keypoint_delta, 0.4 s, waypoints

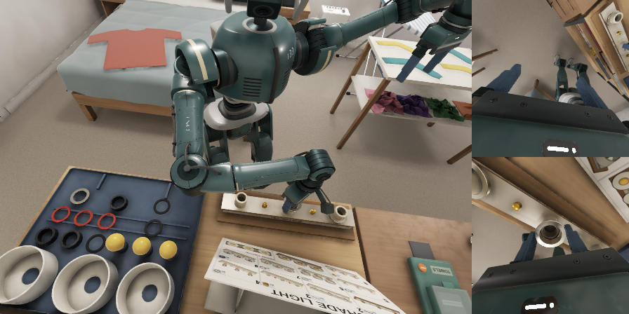R 222 635 292, -2 100 -1, -78 -2 -62, 55. L 532 335 561, 0 100 0, -89 0 -46, 110. Base. Camera 736, 5 81 58, 100 -7 0

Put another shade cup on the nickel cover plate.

R500531499494499495508499506 L500500500
